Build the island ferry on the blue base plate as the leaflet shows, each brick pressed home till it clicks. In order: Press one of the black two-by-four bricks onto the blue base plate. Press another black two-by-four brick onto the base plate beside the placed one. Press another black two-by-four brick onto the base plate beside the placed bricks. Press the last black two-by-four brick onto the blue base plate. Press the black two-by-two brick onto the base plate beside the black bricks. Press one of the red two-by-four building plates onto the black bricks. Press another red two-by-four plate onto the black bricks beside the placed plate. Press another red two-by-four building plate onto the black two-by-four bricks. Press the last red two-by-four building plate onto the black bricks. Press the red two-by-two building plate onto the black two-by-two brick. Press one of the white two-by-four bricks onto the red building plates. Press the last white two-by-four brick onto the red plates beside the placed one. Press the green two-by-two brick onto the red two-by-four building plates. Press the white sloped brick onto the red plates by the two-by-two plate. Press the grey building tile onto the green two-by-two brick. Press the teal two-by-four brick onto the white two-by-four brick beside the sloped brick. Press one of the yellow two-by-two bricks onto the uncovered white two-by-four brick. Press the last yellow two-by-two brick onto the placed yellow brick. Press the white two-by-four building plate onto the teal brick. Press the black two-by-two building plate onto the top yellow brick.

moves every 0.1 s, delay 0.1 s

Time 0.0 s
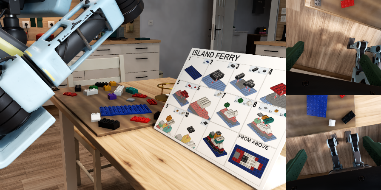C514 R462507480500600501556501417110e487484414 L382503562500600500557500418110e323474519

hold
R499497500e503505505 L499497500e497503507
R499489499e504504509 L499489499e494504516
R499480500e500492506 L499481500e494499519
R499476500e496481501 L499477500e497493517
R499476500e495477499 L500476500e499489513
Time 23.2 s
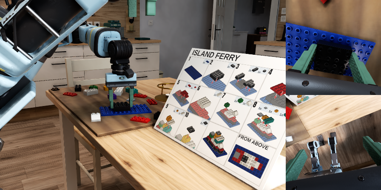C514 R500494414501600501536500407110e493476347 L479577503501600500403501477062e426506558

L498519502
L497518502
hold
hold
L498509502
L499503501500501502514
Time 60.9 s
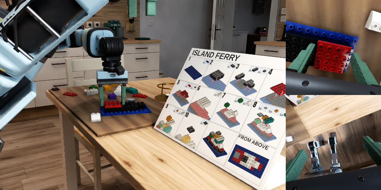C514 R500494415500600501536500407110e493476347 L471574501500600500403500476070e422511562

L498494507500498500500
L496489516500495500470
L502489532500490500500e478496512
L511493547500485500500e476498511
L517496555500480500500e479500509
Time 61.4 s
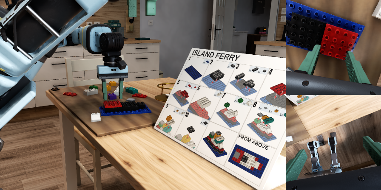C514 R500494415501600501536501407110e493476347 L472569514500600500407500463040e414510566

L520497558500476500500e482502508
L522496558500475500500e488501505
L522498557501475500500
L524499557501475500500
L525502555501476500500
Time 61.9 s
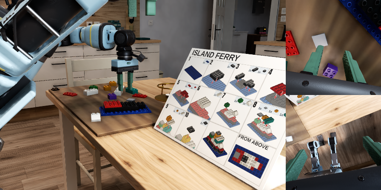C514 R500494415501600501536500407110e493476347 L483568546500600500433500426040e408511568

L524504547500479500500
L521507537500482500500
L517510523501487499500
L513511511501492499500
L507508504
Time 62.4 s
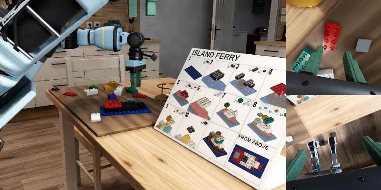C514 R500494415500600501536500407110e493476347 L492572563500600500457500410040e415514566

L502503501501499500500
hold
hold
L506512498e506501497
L510522497500501499500
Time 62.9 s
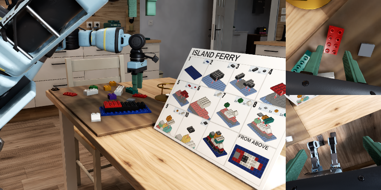C514 R500494415500600501536500407110e493476347 L494574563500600500458500409040e416514565

L507518498
L502509500500501500500
hold
hold
hold
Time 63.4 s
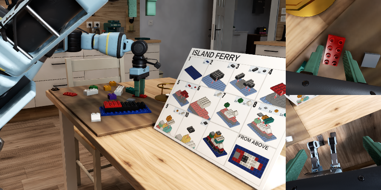C514 R500494415500600501536500407110e493476347 L495580563500600500457500410040e418516564

L500500500500500500473
hold
hold
hold
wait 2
L498492491500498500500
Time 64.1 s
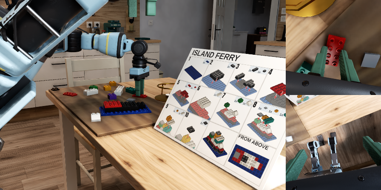C514 R500494415500600501536500407110e493476347 L496580563500600500457500410025e418516564

L496485481500495500500
L493481467500490500500
L491483455499485500500e498489500
L490484447499481500500e501487498
L489485444499478501500e506488496
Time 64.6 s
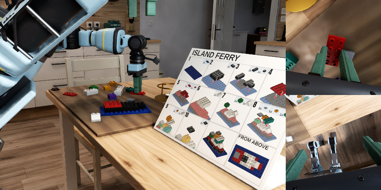C514 R500494415500600501536500407110e493476347 L493572547501600500474501404025e417511564

L488486443499477501500e511489492
L488487443500476501500e513490491
L490491450500479501500e514491490
L492496460499482500500e512492491
L495505475499487500500
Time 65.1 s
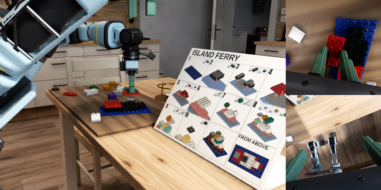C514 R500494415500600501536500407110e493476347 L488566518500600501513501401025e423506560

L498511487499492500500
L499510495
L500503499500499500500
hold
hold
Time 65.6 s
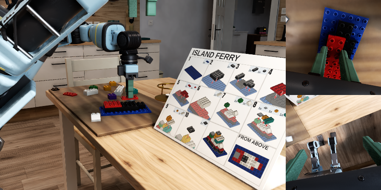C514 R500494415500600501536500407110e493476347 L487569513500600500524500403025e425507559

L498505501
L496509502
L497509501
L498507500
hold
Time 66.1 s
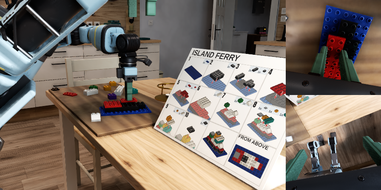C514 R500494415500600501536500407110e493476347 L486572513500600500524500403025e424509560

hold
hold
L499501500500501500500
L497502500
L498506500
L499510500
